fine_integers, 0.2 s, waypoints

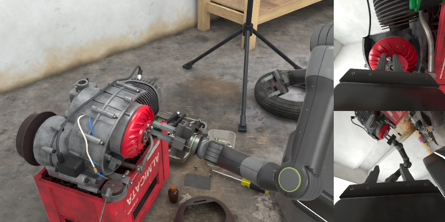R 456 -37 315, -21 95 23, -67 3 -74, 58. L 437 551 405, 85 48 20, 1 36 -93, 19. Camera -332 1043 1117, 67 -47 -58, -60 -80 -4
45636,-3652,31507,-13405,3343,7844,5829,43727,55068,40537,-10835,8876,-6181,1924

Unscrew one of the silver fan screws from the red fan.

45645,-3644,31513,-13397,3337,7844,5829,43695,55038,40925,-13091,6285,-10138,824
